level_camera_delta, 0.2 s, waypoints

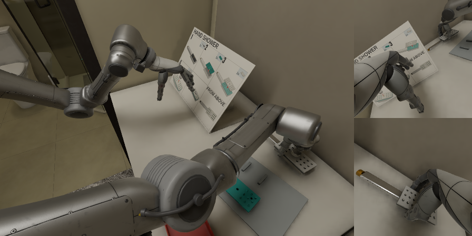R 364 538 368, -3 100 6, 91 0 42, 61, tips 12 13 134, 26 89 136, 6 90 135, -11 43 71. L -24 393 521, 11 99 -6, -92 8 -37, 104, tips 9 10 133, 25 -112 135, 6 -113 135, -11 -113 131. Base. Camera 565, -4 71 71, 100 5 0

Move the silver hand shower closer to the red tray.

R500500500500500500479t500498500i500489500m500489500r500500500 L500500500500500500500m500500500 B500500500
